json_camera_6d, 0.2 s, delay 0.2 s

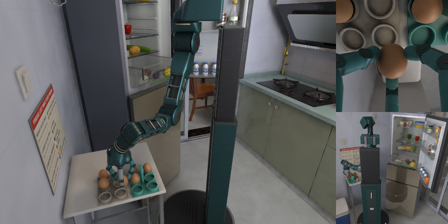R -188 275 876, 0 91 42, 95 13 -28, 36, tips 0 -26 153, 23 13 152, -23 14 153. Base. Camera 1529, -2 -91 -42
{"arm": {"position": [-0.188, 0.275, 0.876], "rotation": [0.311, -0.399, 0.863, 0.950, 0.126, -0.285], "gripper": 0.036, "thumb": [0.000, -0.026, 0.153], "index": [0.023, 0.013, 0.152], "middle": [-0.023, 0.014, 0.153]}, "base": [0.000, 0.000, 0.000]}

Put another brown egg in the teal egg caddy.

{"arm": {"position": [-0.135, 0.291, 0.903], "rotation": [0.361, -0.399, 0.843, 0.932, 0.139, -0.334], "gripper": 0.022, "thumb": [0.000, -0.013, 0.148], "index": [0.009, 0.005, 0.146], "middle": [-0.009, 0.005, 0.146]}, "base": [0.000, 0.000, 0.000]}
